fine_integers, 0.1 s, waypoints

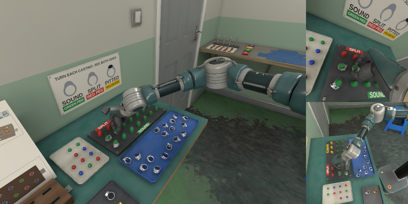R 707 -147 33, 6 14 -99, 89 -46 -1, 10, tips 15 29 125, 15 64 126, 7 44 72, -10 40 64, -21 39 58. Base. Camera 322 292 550, 35 -76 -55, -90 -43 1
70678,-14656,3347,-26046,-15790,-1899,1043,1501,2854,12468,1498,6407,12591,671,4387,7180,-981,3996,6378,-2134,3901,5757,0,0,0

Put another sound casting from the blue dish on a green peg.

70672,-14728,3074,-26039,-15739,-1897,0,1517,3224,12395,1596,5989,12454,662,4364,7246,-987,4007,6368,-2112,3899,5747,-6,14,1
